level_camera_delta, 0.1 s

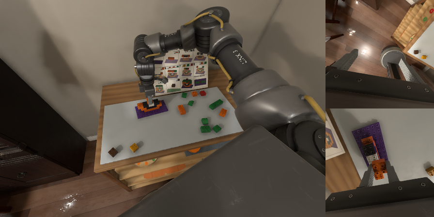R -73 502 483, -1 100 0, 27 0 -96, 31. L -573 242 105, 0 100 0, 87 0 50, 110. Base. Head -30 50. Camera 617, 0 77 64, 100 0 0

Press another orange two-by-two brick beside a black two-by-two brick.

R551502533500496499470 L500500500 B500500500
